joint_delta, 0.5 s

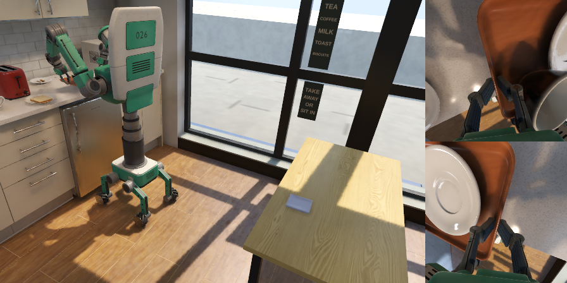R joints 154 -1 9 105 23 -48 -7, 483 -151 245, 0 35 -94, 0 -94 -35, 5. L joints 152 6 17 105 10 -46 5, 484 145 245, 0 -35 -94, 0 -94 35, 5. Torso joints 234. Base. Camera -1510 1394 924, 44 -77 -47, -85 -52 6

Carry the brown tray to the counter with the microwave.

R500499500499499499499495 L501496500499501499504495 B512505518
